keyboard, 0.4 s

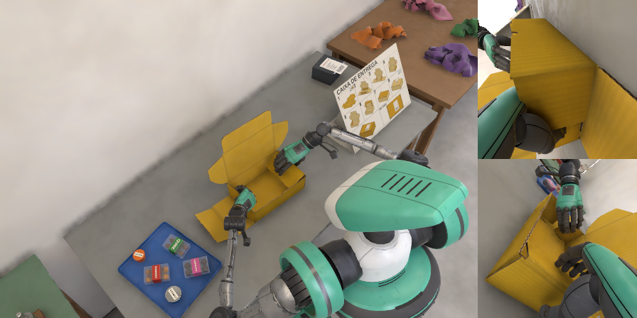R 104 1316 982, -30 95 8, -80 -21 -56, 63, tips 15 10 125, 21 88 125, 4 88 125, -12 85 121, -27 86 109. L -96 1336 865, -45 57 68, -83 0 -55, 0, tips 16 -43 122, 19 -55 125, 4 -54 124, -13 -54 123, -30 -53 109. Base. Camera 1378, -6 78 62, 100 7 0

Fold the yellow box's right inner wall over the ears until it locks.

R> d1 f7 w4 i6 e1 x12 thumb 0 5 0 index 0 -4 0 middle 0 -5 0 ring 0 -4 0 little 0 -5 0 L> middle 0 -1 0 ring 1 6 -3 little -1 0 0
